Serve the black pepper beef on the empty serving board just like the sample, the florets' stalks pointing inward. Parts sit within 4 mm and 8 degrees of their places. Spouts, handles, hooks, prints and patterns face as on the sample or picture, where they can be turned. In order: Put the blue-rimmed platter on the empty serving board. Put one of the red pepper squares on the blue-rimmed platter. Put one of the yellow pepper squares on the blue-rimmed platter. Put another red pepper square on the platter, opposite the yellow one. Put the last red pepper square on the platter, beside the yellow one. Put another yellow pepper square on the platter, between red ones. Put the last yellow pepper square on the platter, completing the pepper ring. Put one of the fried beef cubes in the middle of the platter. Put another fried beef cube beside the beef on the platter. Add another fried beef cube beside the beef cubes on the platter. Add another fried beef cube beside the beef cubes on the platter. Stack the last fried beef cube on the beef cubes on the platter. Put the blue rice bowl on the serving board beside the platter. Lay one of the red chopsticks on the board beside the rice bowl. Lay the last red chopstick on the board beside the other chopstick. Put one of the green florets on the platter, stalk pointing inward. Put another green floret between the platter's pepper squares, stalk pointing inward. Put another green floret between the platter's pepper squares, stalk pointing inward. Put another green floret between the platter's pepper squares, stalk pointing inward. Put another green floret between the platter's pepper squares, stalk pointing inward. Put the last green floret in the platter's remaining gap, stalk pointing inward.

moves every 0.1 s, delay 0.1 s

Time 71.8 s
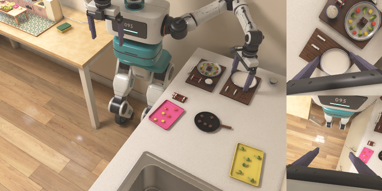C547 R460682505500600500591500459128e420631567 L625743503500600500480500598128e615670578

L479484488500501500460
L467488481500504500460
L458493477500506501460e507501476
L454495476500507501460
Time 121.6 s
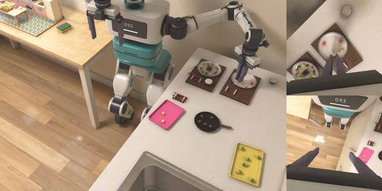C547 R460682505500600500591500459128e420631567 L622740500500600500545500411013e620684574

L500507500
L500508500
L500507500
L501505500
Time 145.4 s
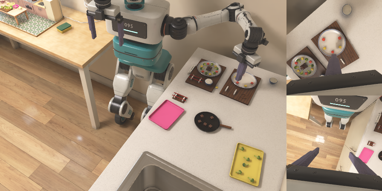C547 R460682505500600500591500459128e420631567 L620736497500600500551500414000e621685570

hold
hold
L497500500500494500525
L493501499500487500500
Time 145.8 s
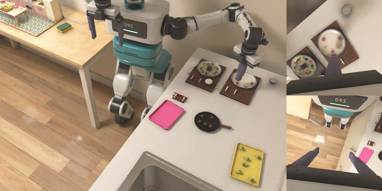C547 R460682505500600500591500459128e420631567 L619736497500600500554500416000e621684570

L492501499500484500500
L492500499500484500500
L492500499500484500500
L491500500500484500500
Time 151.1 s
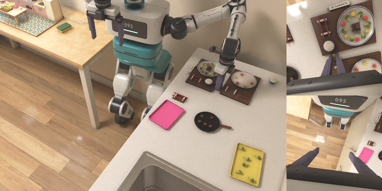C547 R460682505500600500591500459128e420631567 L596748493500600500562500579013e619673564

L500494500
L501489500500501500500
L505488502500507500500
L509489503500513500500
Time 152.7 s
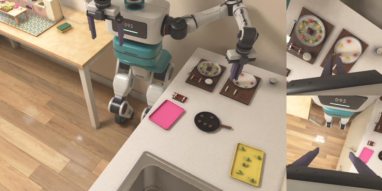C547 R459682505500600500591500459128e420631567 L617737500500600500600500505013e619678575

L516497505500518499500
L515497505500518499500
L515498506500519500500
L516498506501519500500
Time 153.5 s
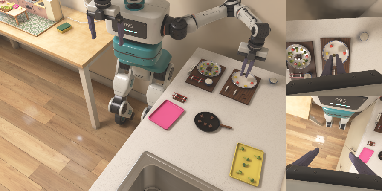C547 R460682505500600500591500459128e420631567 L631735505500600500587500451013e619681578

L516500506500517500500
L516501506500517500500
L514504505500516500500
L512507504500513499500
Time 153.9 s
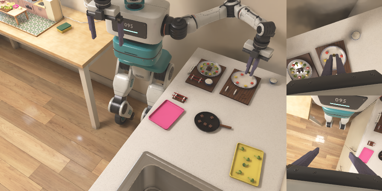C547 R460682505500600500591500459128e420631567 L638736508500600500572500430013e619683579

L507509502500508499500
L502510501
L500507500
hold
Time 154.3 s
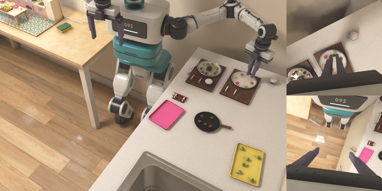C547 R460682505500600500591500459128e420631567 L639740508501600500567500425013e619684579

hold
hold
L500503500500500501500
L500507500
L500508500
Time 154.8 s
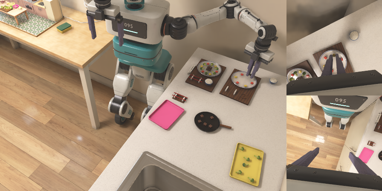C547 R460682505500600500591500459128e420631567 L639741508500600500567500426013e619685579

L500507500
L500505500
L500503500500500500504
hold
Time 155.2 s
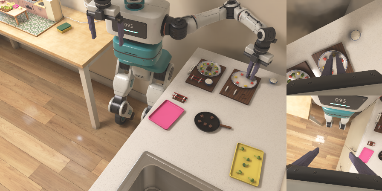C547 R460682505500600500591500459128e420631567 L639744508500600500567500425013e619685580

hold
hold
hold
hold
L498495498500502500506
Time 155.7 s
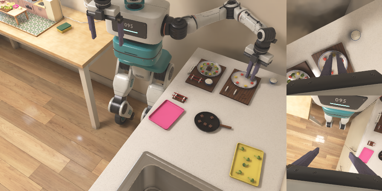C547 R460682505500600500591500459128e420631567 L639744508500600500567500425017e619685580

L495490495500505500500
L487490485500511500500
L479492475500516500500e507503479
L472493468500518500500
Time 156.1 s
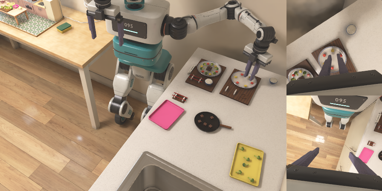C547 R459682505500600500591500459128e420631567 L634740502500600500554500416023e620685574

L469493464500519500500e506494469
L467494462500519500500e504488467
L466496462500519500500
L467497462499519501500
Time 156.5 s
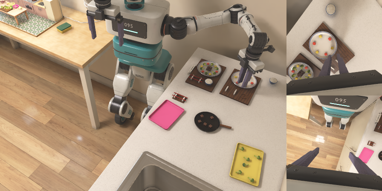C547 R459682505500600500591500459128e420631567 L619737486500600501527501404023e622682559

L468497462499518501500
L467497462500518500500
L467497462500519500500
L467498462499519500500
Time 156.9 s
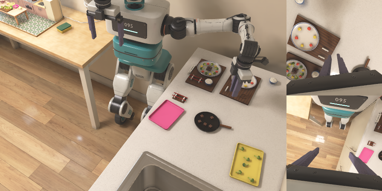C547 R459682505500600500591500459128e420631567 L604735469500600501499501400023e622687539

L467498463499518500500
L467498463499518500500
L467499462500518500500
L467500462500518500500
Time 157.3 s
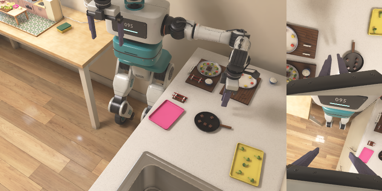C547 R460682505500600500591500459128e420631567 L589735452500600501471500404023e614697517

Re500501500 L466501463499519500500e473509458
L467501465499519500500e474499464
L470501468499518500500e474498469
L476507476499518500500
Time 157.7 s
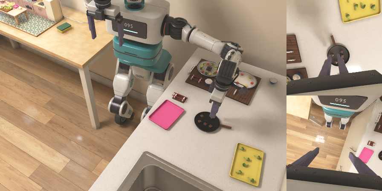C547 R459682505500600500591500459128e420631567 L575735437500600501445501417023e601699500

L482511485499516500500
L489512495499510500500
L495512501
L499507502
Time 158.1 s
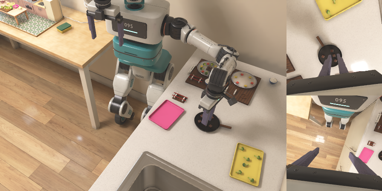C547 R460682505500600500591500459128e420631567 L569740434500600500432500427023e599700497

L500502501
hold
hold
L501504500500498500497
L501509501500497500496
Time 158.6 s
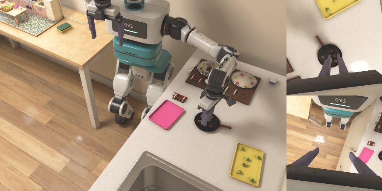C547 R460682505500600500591500459128e420631567 L569741434500600500433500426023e599701498

L501510501
L500509500
L500507500
L500504500
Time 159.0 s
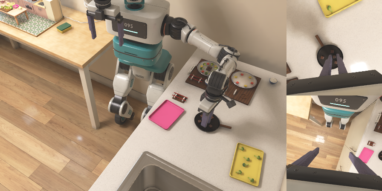C547 R460682505500600500591500459128e420631567 L569745434500600500434500425019e600702499

hold
hold
L500500500500500500497
hold
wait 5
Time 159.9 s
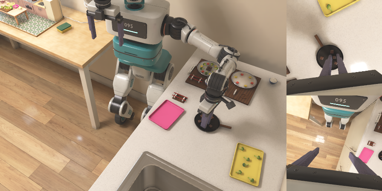C547 R460682505500600500591500459128e420631567 L569746434500600500434500425019e600702499

hold
L500500500500500500497
hold
L500500500500500500497
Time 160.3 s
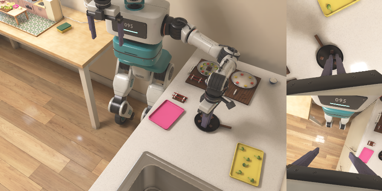C547 R460682505500600500591500459128e420631567 L569746434500600500434500425013e600702499

hold
L500499500
L500495500
L501489502
L508487510
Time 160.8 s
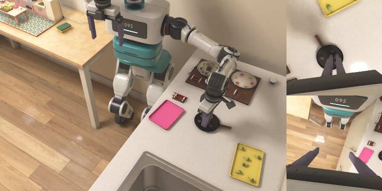C547 R460682505500600500591500459128e420631567 L570744434500600500434500425012e600701499

L516487519
L522490526500499500500
L523492528
L523493529501499500500
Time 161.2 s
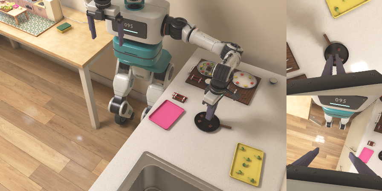C547 R460682505500600500591500459128e420631567 L577739443500600499435499424012e609699508

L523495529501498500500
L524496529
L524496529501498500500
L523496529501498500500
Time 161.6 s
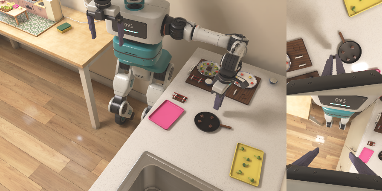C547 R460682505500600500591500459128e420631567 L588737456500600500437500423012e617695523

L523496529500498500500
L524496530500498500500
L524497530501497501500e508492535
L524498529e506491537
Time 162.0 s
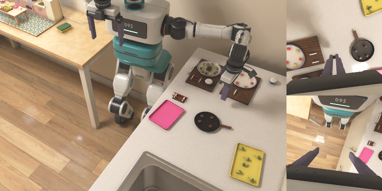C547 R460682505500600500591500459128e420631567 L598735469500600500439500421012e622690539

L524498529500498500500e503484539
L524498529500498499500e500481538
L524498529500498500500e498485536
L524498529501498500500e495482535
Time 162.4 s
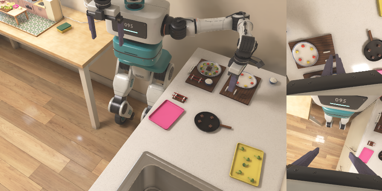C547 R459682505500600500591500459128e420631567 L609734482500600499442500419012e623683556

L524499529501498500500e494485533
L523499529500498500500e494492531
L523500529500498500500
L524501529
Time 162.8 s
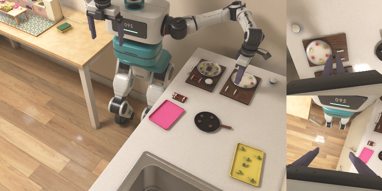C547 R460682505500600500591500459128e420631567 L620734495500600500444500417012e620679571

L523502528500499500500
L519506524
L515509518
L508511509
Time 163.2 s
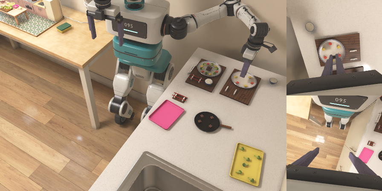C547 R460682505500600500591500459128e420631567 L629736506499600499445499416012e618680580

L502510502
L500506500
L500502500
hold
